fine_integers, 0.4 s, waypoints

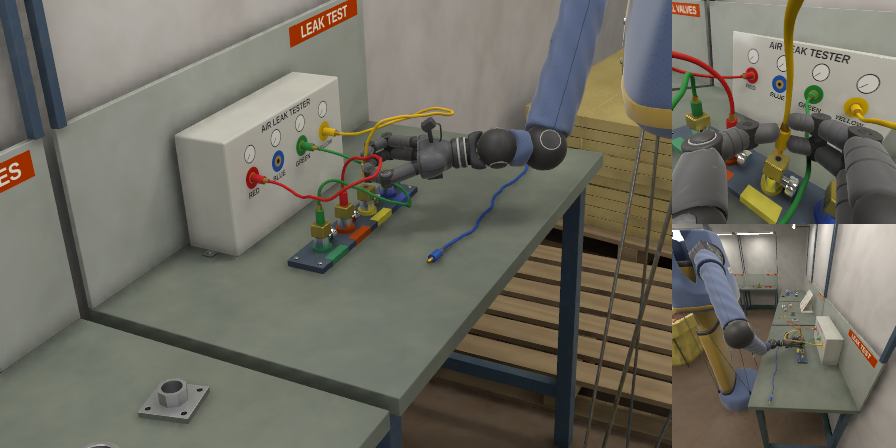R 667 -312 118, 97 19 -11, 21 -97 14, 7, tips 0 -16 158, 15 13 160, -15 14 160. Base. Camera 141 1365 852, 30 -85 -44, -95 -30 -7
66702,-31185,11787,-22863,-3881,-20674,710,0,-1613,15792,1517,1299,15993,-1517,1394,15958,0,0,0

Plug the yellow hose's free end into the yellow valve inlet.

66663,-31330,10485,-22919,-3781,-20528,0,0,-498,15109,1517,359,15416,-1517,471,15446,-5,0,1
